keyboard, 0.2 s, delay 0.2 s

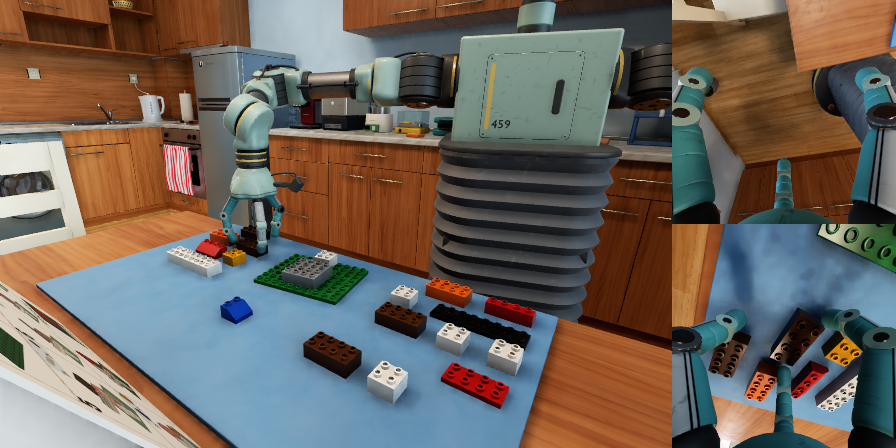R -164 265 726, 0 100 0, -62 0 -78, 83, tips 0 -50 147, 43 25 147, -43 25 147. L 526 40 289, 0 100 0, -94 0 34, 142, tips 0 82 147, 71 -41 147, -71 -41 147. Base. Camera 1050, 0 31 95, 100 0 0

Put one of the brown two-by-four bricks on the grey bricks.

R> x4 thumb 0 4 0 index -5 -2 0 middle 5 -2 0
